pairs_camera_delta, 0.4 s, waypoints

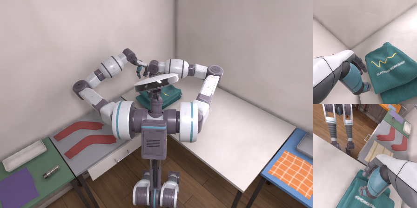R 5 -80 1746, 38 46 80, -64 75 -13, 38, tips 21 28 153, 30 87 155, 5 87 155. L -122 -249 1866, -3 79 62, -74 40 -54, 38, tips 22 -29 153, 30 -87 155, 6 -88 155. Base. Camera 1292, -5 -75 -66

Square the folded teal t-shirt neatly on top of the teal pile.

R: position x=-25 y=+46 z=+37 rotation rx=+5.6 ry=+3.6 rz=-5.1 thumb thumb_x=+0 thumb_y=+0 thumb_z=+0 index index_x=+0 index_y=+0 index_z=+0 middle middle_x=+0 middle_y=+0 middle_z=+0 | L: position x=-26 y=+85 z=+36 rotation rx=+17.5 ry=+12.5 rz=-15.2 grip=-1 thumb thumb_x=+0 thumb_y=+0 thumb_z=+0 index index_x=+0 index_y=+0 index_z=+0 middle middle_x=+0 middle_y=+0 middle_z=+0 | base forward=+0 left=+0 turn_left=+0.0
